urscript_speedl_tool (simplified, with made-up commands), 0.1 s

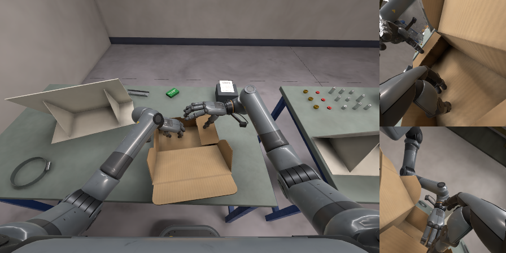R 31 516 431, -70 71 -10, -70 -71 -9, 96, tips 16 -14 122, 29 106 124, 6 107 125, -18 107 121. L -78 639 444, 0 98 22, -99 3 -12, 30, tips 16 -23 124, 26 -70 125, 6 -70 125, -15 -70 121. Base. Head 0 52. Camera 660, 0 79 62, 100 0 0

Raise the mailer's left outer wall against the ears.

right: speedl(in_tool([-0.022, 0.041, -0.239, 0.00, 0.00, 0.00]), a=5)
right: rq_move(0)
right: set_thumb([0.004, 0.040, 0.013])
right: set_index([0.003, -0.041, 0.010])
right: set_middle([0.000, -0.032, -0.010])
right: set_ring([0.001, -0.050, 0.000])
left: speedl(in_tool([0.000, 0.000, 0.000, 0.00, 0.00, 0.00]), a=5)
left: rq_move(160)
left: set_thumb([0.000, 0.000, 0.000])
left: set_index([0.000, 0.000, 0.000])
left: set_middle([0.000, 0.000, 0.000])
left: set_ring([0.000, 0.000, 0.000])
set_base([0.000, 0.000, 0.00])
set_head([0.00, 0.00])
